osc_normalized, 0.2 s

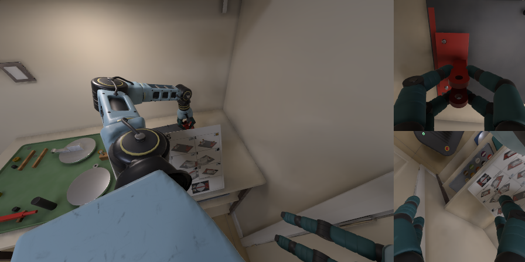R 263 -25 1157, 1 39 -92, -48 81 34, 112, tips 19 -66 131, 19 66 131, -19 66 131, -19 -66 131. L 323 597 893, 3 1 -100, -98 21 -2, 15, tips 18 16 130, 19 -15 130, -19 -5 126, -19 5 126. Base. Head 60 46. Camera 93 72 1435, 35 60 -72, 87 -50 0

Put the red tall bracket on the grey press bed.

[0.000, 0.000, 0.000, 0.000, 0.000, 0.000, -1.00, 0.000, 0.000, 0.000, 0.000, 0.000, 0.000, 0.000, 0.000, 0.000, 0.000, 0.000, 0.000, 0.000, -0.004, -0.028, 0.000, 0.000, 0.000, 1.00, 0.000, 0.000, 0.000, 0.000, 0.000, 0.000, 0.000, 0.000, 0.000, 0.000, 0.000, 0.000, 0.000, 0.000, 0.000, 0.000, 0.000]
